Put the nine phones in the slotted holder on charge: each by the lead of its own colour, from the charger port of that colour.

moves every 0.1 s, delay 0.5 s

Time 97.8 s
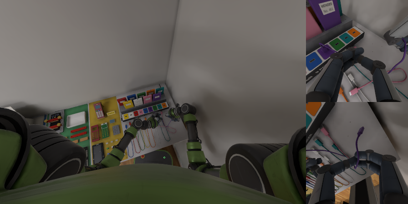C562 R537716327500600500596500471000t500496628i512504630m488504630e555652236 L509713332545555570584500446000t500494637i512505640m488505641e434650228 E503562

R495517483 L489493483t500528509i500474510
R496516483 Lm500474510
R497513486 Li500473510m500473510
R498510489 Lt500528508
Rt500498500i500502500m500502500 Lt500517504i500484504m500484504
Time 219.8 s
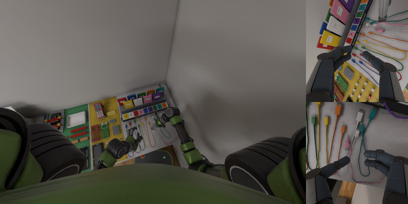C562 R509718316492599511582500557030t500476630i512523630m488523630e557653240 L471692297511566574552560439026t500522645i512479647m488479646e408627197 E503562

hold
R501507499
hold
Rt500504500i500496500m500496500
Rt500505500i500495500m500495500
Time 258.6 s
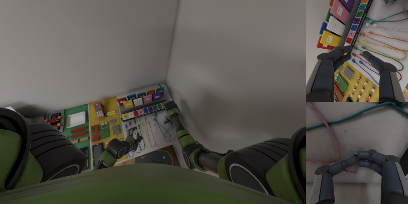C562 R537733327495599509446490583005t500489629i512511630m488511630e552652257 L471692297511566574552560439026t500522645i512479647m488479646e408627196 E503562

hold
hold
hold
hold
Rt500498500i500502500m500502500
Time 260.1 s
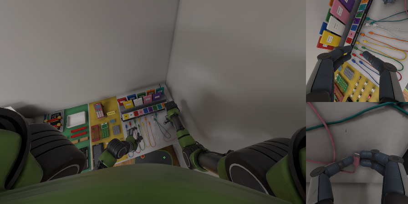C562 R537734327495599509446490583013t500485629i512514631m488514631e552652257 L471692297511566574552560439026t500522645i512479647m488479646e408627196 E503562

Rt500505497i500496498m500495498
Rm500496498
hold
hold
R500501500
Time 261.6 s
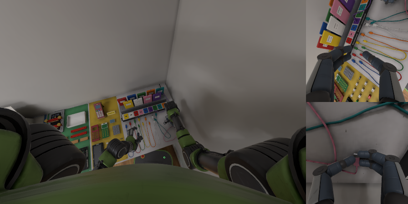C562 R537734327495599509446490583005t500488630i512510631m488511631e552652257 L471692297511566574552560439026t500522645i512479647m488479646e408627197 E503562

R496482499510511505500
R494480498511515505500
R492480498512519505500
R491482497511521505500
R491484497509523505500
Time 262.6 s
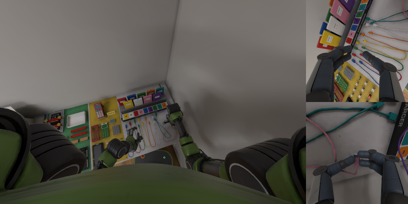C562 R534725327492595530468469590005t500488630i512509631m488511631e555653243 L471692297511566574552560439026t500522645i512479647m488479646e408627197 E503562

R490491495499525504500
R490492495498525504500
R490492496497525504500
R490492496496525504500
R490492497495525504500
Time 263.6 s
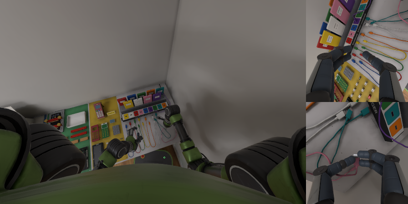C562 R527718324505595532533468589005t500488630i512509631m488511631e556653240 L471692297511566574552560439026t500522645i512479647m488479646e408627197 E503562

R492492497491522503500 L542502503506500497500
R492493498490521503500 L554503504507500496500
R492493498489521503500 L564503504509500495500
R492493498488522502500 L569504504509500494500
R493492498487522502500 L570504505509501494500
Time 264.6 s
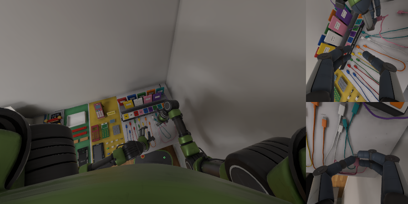C562 R520712322510599504581490557005t500488630i512509631m488511631e554653248 L495694299514556581555564446026t500522645i512479647m488479646e400639233 E503562

R493493498483519501500 L502503505
R493494498482519501500
R493494498482518500500
R494494498481517500500
R494494498481517500500
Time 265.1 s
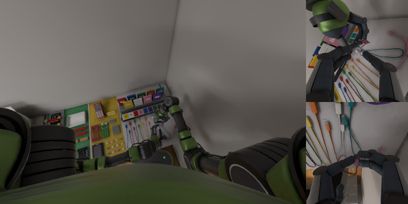C562 R517710320506598482594500533005t500488630i512509631m488511631e552652254 L509697304516550585558565450026t500522645i512479647m488479646e410645238 E503562

R494495498481516499500
R494495498481515499500
R496496498483512499500
R497497499487509500500
R498498499492506500500
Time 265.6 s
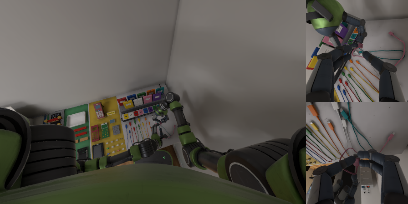C562 R514707319498591458599506508005t500488630i512509631m488511631e551651261 L510697305517550585558564450026t500522645i512479647m488479646e410645238 E503562

R499498499496503500500
hold
hold
hold
hold
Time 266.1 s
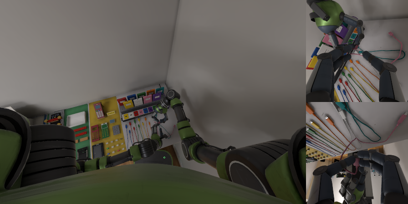C562 R512706319490579440599505490005t500488630i512509631m488511631e551650267 L510697305517550585558564450026t500522645i512479647m488479646e410645237 E503562

hold
R500500498 L501500499
L501499498
hold
hold
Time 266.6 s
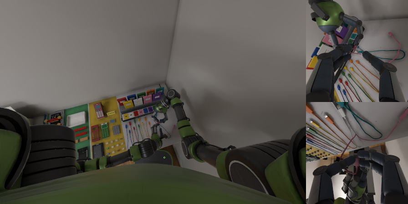C562 R512705319489578438599505488005t500488630i512509631m488511631e551650267 L510697305517550585558564450026t500522645i512479647m488479646e410645238 E503562

hold
L497500502495493492500t500502500i500498500m500498500
L494499505490486485500
L494500508490486485500
L496500510
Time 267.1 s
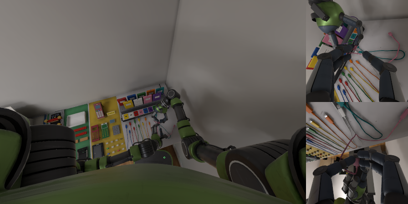C562 R512705318489578438599505488005t500488630i512509631m488511631e551650267 L510697304517550585558564450026t500522645i512479647m488479646e410645238 E503562

L499502511
L500503511
L501505509
L502507506
L503509505
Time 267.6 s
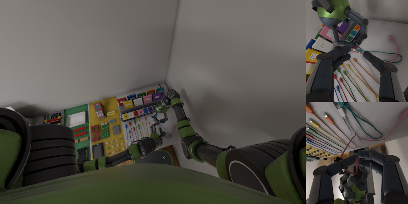C562 R512705318489578438599505488005t500488630i512509631m488511631e551650267 L508697307513556582572552453029t500524645i512478647m488477647e410645235 E503562

L504509505
L503509506
L502508506t500496500i500504500m500504500
L501506504t500495500i500505500m500505500
hold
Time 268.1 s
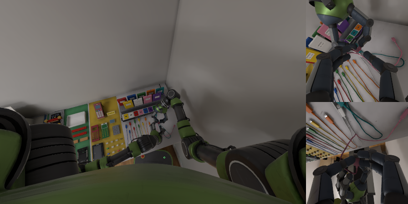C562 R512705318489578438599505488005t500488630i512509631m488511631e551650267 L509700310513557581573550453030t500524645i512478647m488477647e413646233 E503562

Lt500495500i500505500m500505500
Lt500495500i500505500m500505500
Lt500495500i500505500m500505500
Lt500495500i500505500m500505500
Lt500495500i500505500m500505500
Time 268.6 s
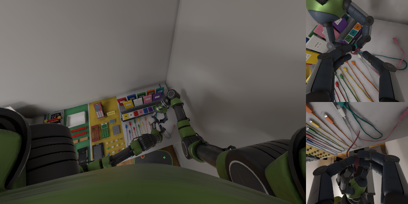C562 R512706318489578438599505488005t500488630i512509631m488511631e551650267 L509703312513556581573550453022t500520645i512481647m488481647e415647233 E503562

Lt500495500i500506500m500505500
Lt500495500i500506499m500505500
Lt500495500i500507499m500505500
Lt500501500i500507499m500505500
Lt500501500i500507499m500505500
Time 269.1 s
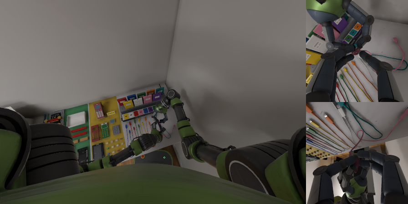C562 R512706318489578438599505488005t500488630i512509631m488511631e551650267 L509703312513556581573550453009t500513645i512486647m488488647e416647233 E503562

Li500507499m500505500
Li500503499m500506500
Lt500485493i500512494m500510495
Lt500473485i500522488m500518489
Lt500465476i500529482m500523483
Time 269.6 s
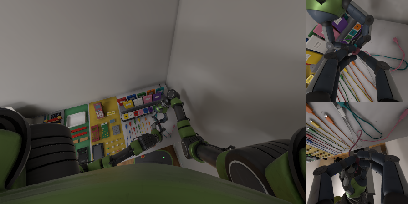C562 R512705318489578438599505488005t500488630i512509631m488511631e551650267 L509703312513556581573550453002t500511646i512491648m488494647e416647233 E503562

Li500530483m500521486
L500499499
Lt500469478i500531482m500519487
Li500531481
hold
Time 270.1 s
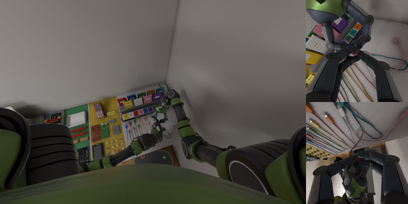C562 R512705318489578438599505488004t500488630i512507630m488511631e551650267 L510703313513556581573550453000t500507644i512492647m488503643e416647233 E503562

Rt500504498m500497499 L500499499
R501500499t500501500m500499500
Rt500499500i500501500m500501500
Rt500498500i500503500m500502500
Rt500496500i500504500m500504500
Rt500495500i500505500m500505500
Rt500493500i500508501m500505500
Rt500496499
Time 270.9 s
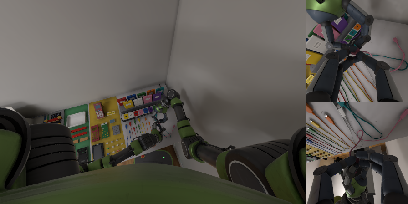C562 R512705318489578438599505488003t500488631i512506630m488511631e551650267 L510703313513557581573550453000t500506643i512492647m488504643e416647233 E503562

Rt500499499
Ri500503500
hold
R501498503
R502497507
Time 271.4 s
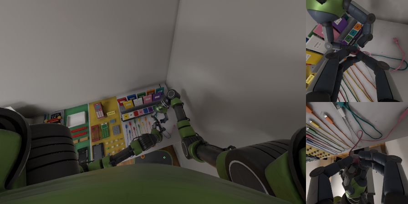C562 R512706318489578438599504488017t500481630i512514630m488516631e551650267 L509703313513556581573550453000t500506643i512492647m488504643e416647233 E503562

R502497507
R502498504
hold
hold
hold
R501498503t500503500i500497500m500497499
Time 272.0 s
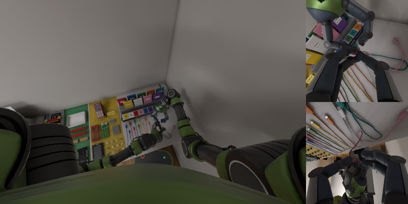C562 R512705320489578438599505488018t500482630i512517630m488517631e551649268 L509703313513556581573550453000t500506643i512492647m488504643e416647233 E503562

R503497507t500502499i500499500m500498499
R507496510503498500500t500502500i500498500m500498500
R511496510507496500500t500502499m500498499 L499500500
R516498503512493500500t500499500i500500501m500500501 L496499503498499500500
R519501496516491500500t500500501i500499500m500499500 L490498506495497500500
R522504490520489501500t500500501 L481496514490495500500
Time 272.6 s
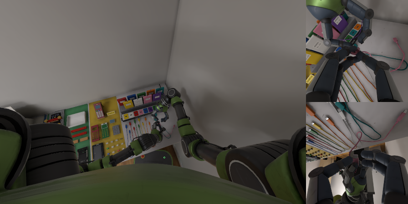C562 R513705321489578438599505488015t500484629i512516630m488516631e551649270 L510703313513556581573550453000t500506643i512492647m488504643e416647233 E503562

R523505487522488501500 L472494520486493501500
R523506486522487501500 L465493527482491501500
R523506486522487500500 L461492530480490501500t500468476i500532480m500520486
R523506486522487500500 L458491533479490501500
R523506486522487500500 L457492533479490501500
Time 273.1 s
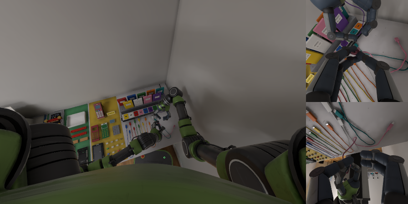C562 R518705323494586450600506497014t500484630i512515631m488515631e552650265 L507702314511560579574548453000t500506643i512492647m488504643e417647231 E503562

R523506486522487501500 L457492534479490501500t500468477
R522506487521488500500 L456493533479489501500
R518504488517490500500 L457496533478490501500
R513503491513493500500 L460500533478491500500
R508501495 L465510532479493499500
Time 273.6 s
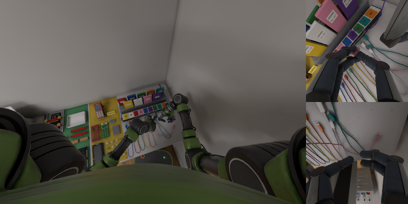C562 R527707319499597477599505516013t500485630i512514631m488514631e554653249 L492700326502578562579537451000t500506643i512492647m488505642e430649228 E503562

R504501497504498500500 L472520530481496498500
L480528524485498498500
L487530516490499498500
L493525508
L497518503
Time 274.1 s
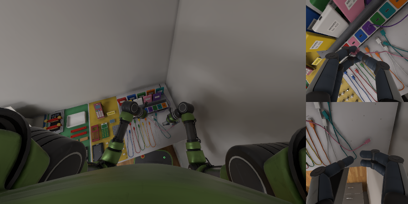C562 R534709315500600499596500529013t500485630i512514631m488514631e555652235 L476700339496593537585523452000t500505643i512492647m488505642e443652243 E503562

L499510500
hold
hold
hold
L500500500
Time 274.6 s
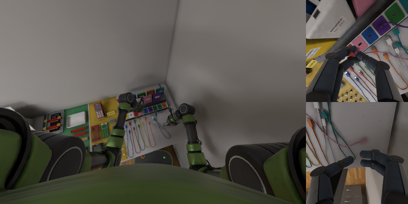C562 R534709315500600500596500529013t500485630i512514631m488514631e555652233 L471710345497597524586514451000t500505643i512492647m488506642e445653254 E503562

hold
hold
L504505501499499500500
L507510503499498500500
L507514503
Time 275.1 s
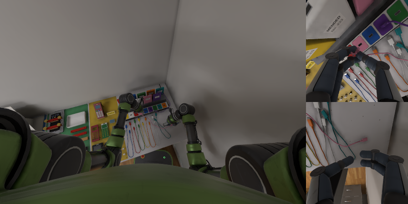C562 R534709315500600500596500529013t500485630i512514631m488514631e555652234 L471712345497597524586514451000t500505643i512492647m488506642e445653255 E503562

L504515502
L502514500
L500511499
L500508499
L500506499
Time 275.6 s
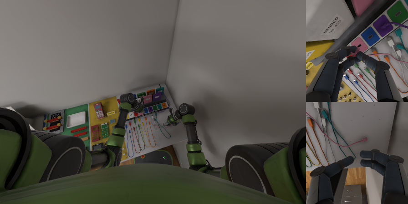C562 R534709315500600500596500529013t500485630i512514631m488514631e555652234 L473714346497597523587514453000t500505643i512492647m488506642e446653256 E503562

L500506499
L499508499
L499511499
L498513498
L498515498
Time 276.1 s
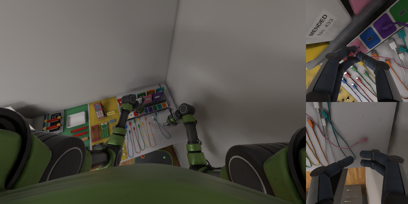C562 R534709315500600500596500529013t500485630i512514631m488514631e555652234 L473719346497597523587514453000t500505643i512492647m488506642e446652257 E503562

L497517498
L497516498499500501500
L497513499
hold
hold
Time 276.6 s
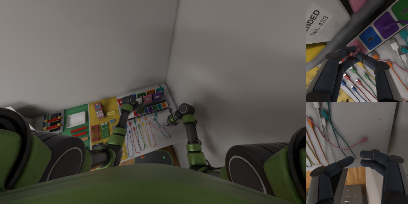C562 R534709315500600500596500529013t500485630i512514631m488514631e555652234 L473721347497597523587514453000t500505642i512491647m488506642e446652258 E503562

hold
L497507499
L497503499
L498500499
L498498499
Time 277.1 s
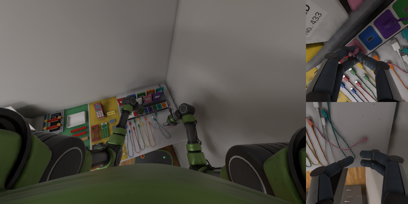C562 R534709316500600500596500529013t500485630i512514631m488514631e555652235 L473723347497597524587514452000t500503641i512490647m488507641e445652259 E503562

L498497499
R499499499 L499497499
hold
hold
hold
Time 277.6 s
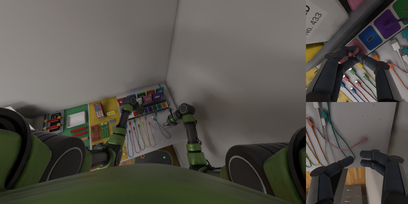C562 R534709315500600500596500529013t500485630i512514631m488514631e555652234 L473722346497597523587514452000t500504641i512490647m488507641e446652258 E503562

L497498499t500474482i500531482m500513491
L496498500t500488493i500518491m500500499
Lt500505502i500501498m500484505
L496497500t500512504i500495499m500478505
L497496499t500513504i500494499
L498494499t500509503m500486504
L499491499t500509501i500491500m500486502
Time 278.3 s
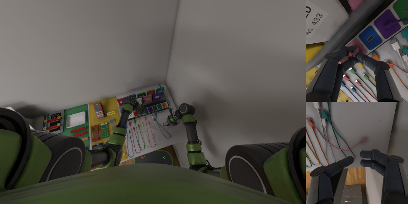C562 R534709315500600500596500529013t500485630i512514631m488514631e555652234 L473722346497597522587514452000t500504642i512490647m488507641e446652257 E503562

L500487499i500491500m500487501
L501476497501500500500i500492500m500488501
L501465495503500501500i500494500m500490501
L500454488505501502500m500494500
L498449481507502503500t500501500i500499500m500499500
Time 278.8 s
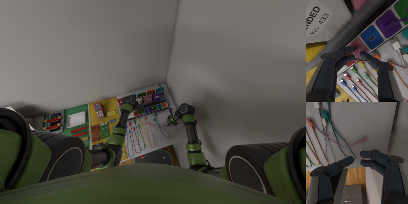C562 R534709315500600500596500529013t500485630i512514631m488514631e555652234 L472721346496597522587514453015t500517646i512484646m488486646e446652257 E503562

L492451468510505505500i500503500m500504500
L486457455512508507500i500504500m500505500
L479465444514511509500m500505500
L474470437515513510500
L471473433515515511500
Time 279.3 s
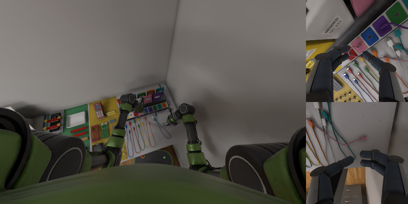C562 R534709315500600500596500529013t500485630i512514631m488514631e555652234 L472708344495596527586517453031t500522646i512475647m488473647e445653252 E503562

L470474432515516512500
L470474432515516512500
L470475432516515512500
L470476434515515512500
L471478439515514511500
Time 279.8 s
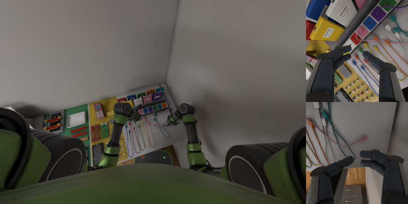C562 R534709315500600500596500529013t500485630i512514631m488514631e555652234 L464694324490589544576535446026t500522646i512479646m488479647e440649225 E503562

L475486454512512509500
L481495471509509507500
L488503489
L494507500
L497506504501501501500
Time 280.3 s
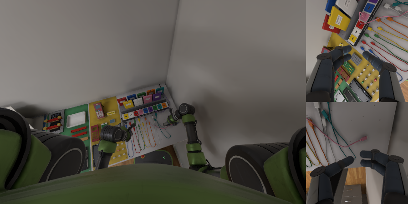C562 R534709315500600500596500529013t500485630i512514631m488514631e556652235 L453684300489576564558557442026t500522646i512479646m488479647e435630190 E503562

hold
hold
hold
hold
hold
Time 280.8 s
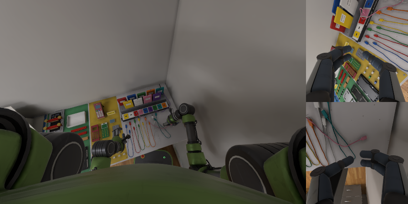C562 R534709315500600500596500529013t500485630i512514631m488514631e555652235 L447684294490570570549565442026t500522646i512479646m488479647e446621180 E503562

hold
hold
R500500501 L500501501
hold
hold
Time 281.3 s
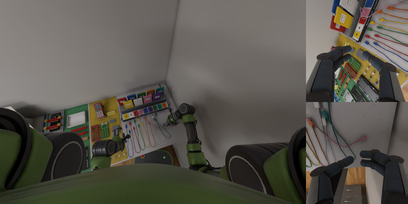C562 R534709315500600500596500529013t500485630i512514631m488514631e555652235 L447684294490570571549565442026t500522646i512479646m488479647e446621180 E503562

hold
R501501501500502500500
R501502502500505500500
R503504503500511500500
R504506504500516500500
R505508505500520500500
R505508506500522500500
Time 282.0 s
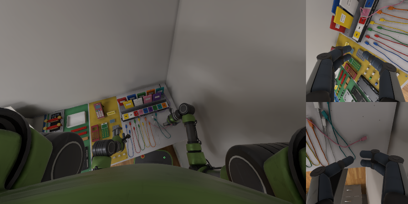C562 R534709316500600500596500529013t500485630i512514631m488514631e555652235 L447684294490570571549565442026t500522646i512479646m488479647e446621180 E503562

R506509506500524500500
R506509506500524500500
R506509506501525500500
R506509507501524500500
R506509507501524500500
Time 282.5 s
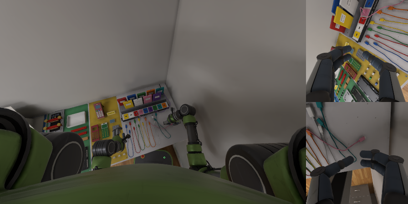C562 R536712317500600500600500510013t500485630i512514631m488514631e555652233 L447684294490570571549565442026t500522646i512479646m488479647e446621180 E503562

R506509507500524500500
R506509506500525500500
R506509506500524500500
R506510506501523500500
R505513507501521500500
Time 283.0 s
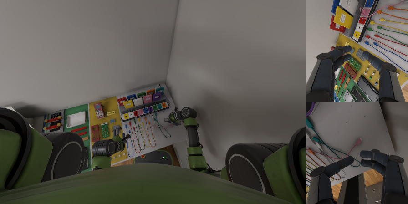C562 R538715320500600500597500477013t500485630i512514631m488514631e555652230 L447684294490570571549565442026t500522646i512479646m488479647e446621180 E503562

R505518507501516500500
R505522506500511500500
R505522505
R504518504
R502512503
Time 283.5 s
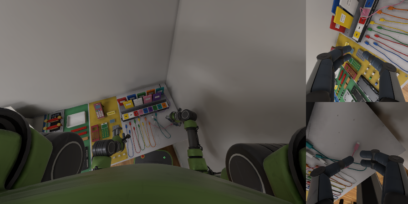C562 R540719322500600500586500448013t500485630i512514631m488514631e555651228 L447684294490570571549565442026t500522646i512479646m488479647e446621180 E503562

hold
hold
hold
hold
R500504499501503499500
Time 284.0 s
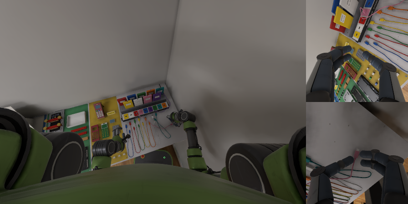C562 R542727324500600500580500440013t500485630i512514631m488514631e555652230 L447684294490570571549565442026t500522646i512479646m488479647e446621180 E503562

R500510499501505499500
R499516498501508498500
R499519499501508498500
R499517499
R499512499
R500507500
